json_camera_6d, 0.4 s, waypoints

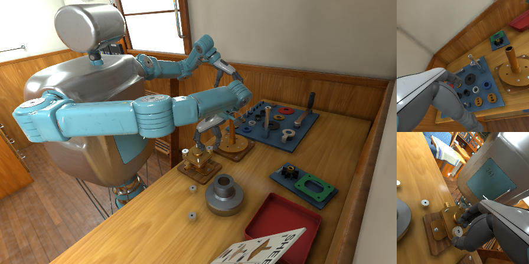R 39 53 752, 10 84 53, -98 0 19, 32, tips 14 23 124, 23 70 126, 6 70 125. L 137 -204 959, 9 84 53, -94 -9 31, 96, tips 15 12 123, 21 -106 124, 4 -106 125. Base. Camera 1397, -9 -84 -54
{"right": {"position": [0.039, 0.053, 0.752], "rotation": [-0.157, 0.543, -0.825, -0.983, -0.001, 0.186], "gripper": 0.032, "thumb": [0.014, 0.023, 0.124], "index": [0.023, 0.070, 0.126], "middle": [0.006, 0.070, 0.125]}, "left": {"position": [0.137, -0.204, 0.959], "rotation": [-0.313, 0.535, -0.785, -0.945, -0.093, 0.314], "gripper": 0.096, "thumb": [0.015, 0.012, 0.123], "index": [0.021, -0.106, 0.124], "middle": [0.004, -0.106, 0.125]}, "base": [0.000, 0.000, 0.000]}

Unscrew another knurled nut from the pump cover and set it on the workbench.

{"right": {"position": [0.040, 0.056, 0.754], "rotation": [-0.866, 0.336, -0.370, -0.490, -0.425, 0.762], "gripper": 0.030, "thumb": [0.015, 0.025, 0.124], "index": [0.023, 0.067, 0.125], "middle": [0.006, 0.068, 0.125]}, "left": {"position": [0.137, -0.204, 0.959], "rotation": [-0.313, 0.535, -0.784, -0.945, -0.093, 0.314], "gripper": 0.096, "thumb": [0.015, 0.012, 0.123], "index": [0.021, -0.106, 0.124], "middle": [0.004, -0.106, 0.125]}, "base": [0.000, 0.000, 0.000]}
